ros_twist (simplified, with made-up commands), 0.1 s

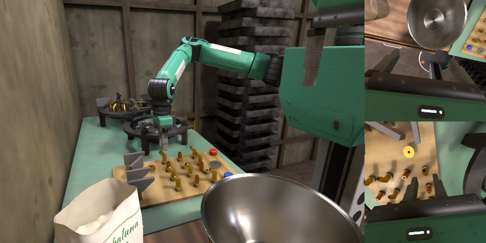R 612 -231 90, -1 0 -100, -8 -100 0, 33. L 507 277 377, 0 0 -100, 0 -100 0, 110. Base. Camera 828 445 420, -38 -87 -32, -92 40 0

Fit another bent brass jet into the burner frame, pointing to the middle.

right_twist: {linear: {x: 0.000, y: 0.000, z: 0.000}, angular: {x: 0.00, y: 0.00, z: 0.00}}
right_gripper: {position: 0.033}
left_twist: {linear: {x: 0.000, y: 0.000, z: 0.000}, angular: {x: 0.00, y: 0.00, z: 0.00}}
left_gripper: {position: 0.110}
cmd_vel: {linear: {x: 0.000, y: 0.000}, angular: {z: 0.00}}
